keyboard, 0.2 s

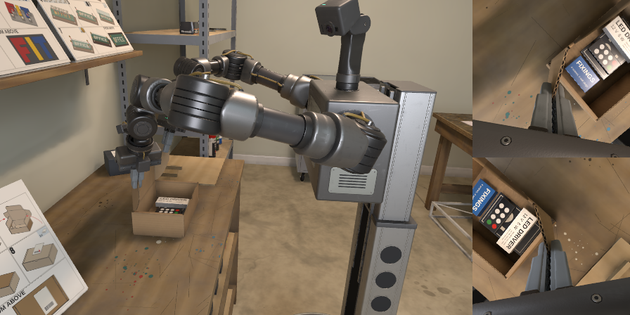R -240 430 1241, -24 94 -25, -73 -1 68, 2. L -266 431 946, -19 94 29, 84 1 54, 2. Base. Camera 1437, 1 35 94, 100 -3 0

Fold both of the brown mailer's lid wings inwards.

R> d7 s8 e11 x2 L> d8 f1 w7 q11 x2
